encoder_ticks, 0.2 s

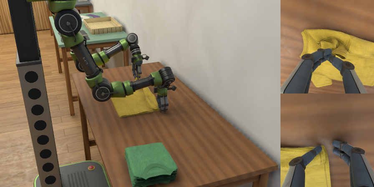R joints 5 13 88 41 -101 95, 548 -187 19, 0 0 -100, -1 -100 0, 27, tips 0 -23 146, 12 21 147, -12 21 146. L joints 0 10 105 42 -105 112, 515 149 87, -2 -1 -100, 12 -99 0, 0, tips 0 -1 144, 12 3 143, -12 -5 148. Torso joints 625. Base. Camera -49 -1675 876, 27 86 -43, 95 -31 -3
2100,2200,3054,2514,893,3123,27,0,-23,146,12,21,147,-12,21,146,2047,2160,3239,2522,853,3322,0,0,-1,144,12,3,143,-12,-5,148,625,0,0,2048

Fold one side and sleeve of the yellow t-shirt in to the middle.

2100,2200,3053,2513,894,3123,27,0,-23,145,12,22,146,-12,22,146,2048,2199,3215,2528,837,3382,0,0,-30,123,12,21,132,-12,25,129,624,0,0,2048
